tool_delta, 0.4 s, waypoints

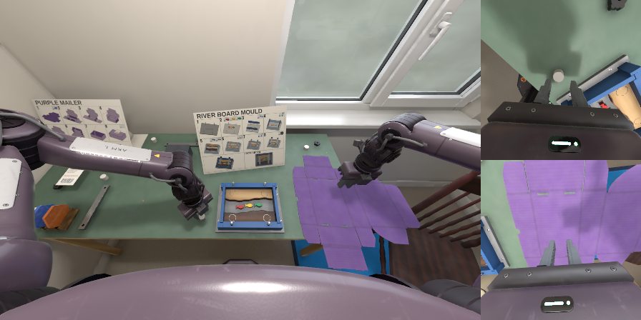R 408 556 308, 0 100 0, 100 0 -1, 22. L -154 625 223, 0 100 0, 70 -1 71, 37. Base. Head 0 52. Camera 689, 0 79 61, 100 0 0

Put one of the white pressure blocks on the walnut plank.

R500500500 L502494510500500502500 B500500500
